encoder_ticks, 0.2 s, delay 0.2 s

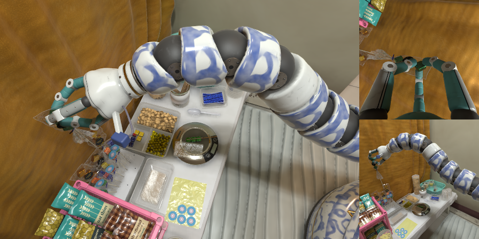R joints -52 27 14 13 30 -24 2, 892 460 769, 54 74 -40, 51 8 86, 16, tips 0 -14 146, 15 8 146, -15 8 147. Torso joints 15. Camera 570 471 1185, 32 -32 -89, -74 -67 -3
1460,2358,2203,2195,2390,1777,2074,16,0,-14,146,15,8,146,-15,8,147,15

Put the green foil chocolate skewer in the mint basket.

1534,2308,2223,2274,2470,1714,1991,1,-1,-10,144,10,8,144,-4,1,141,15
